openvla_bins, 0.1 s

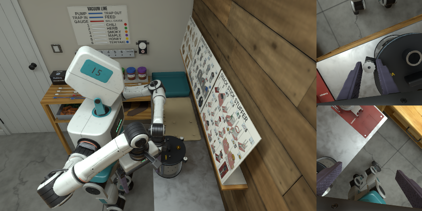R -62 282 746, 1 76 66, -81 39 -44, 128. L -1 310 1080, 1 75 66, 18 -65 74, 33. Base. Camera 1997, -1 -75 -66

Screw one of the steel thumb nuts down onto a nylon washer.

128 128 128 128 128 128 255 128 128 128 128 96 100 67 128 128 128
